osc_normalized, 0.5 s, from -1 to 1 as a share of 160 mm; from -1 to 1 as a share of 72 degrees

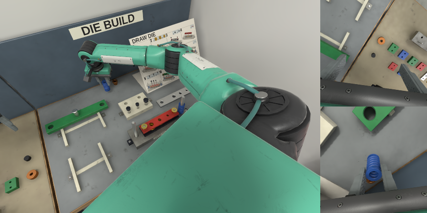R 735 -295 93, 10 -11 -99, 73 68 0, 30. L 600 141 253, 0 0 -100, -15 99 0, 110. Base. Head -47 53. Camera 109 -55 685, 41 -44 -80, -73 -69 0

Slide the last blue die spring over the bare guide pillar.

[-0.663, 0.152, 0.292, 0.001, 0.001, -0.122, 0.63, -0.001, -0.002, 0.001, 0.000, 0.000, 0.000, -1.00, 0.000, 0.000, 0.000, 0.000, 0.000]
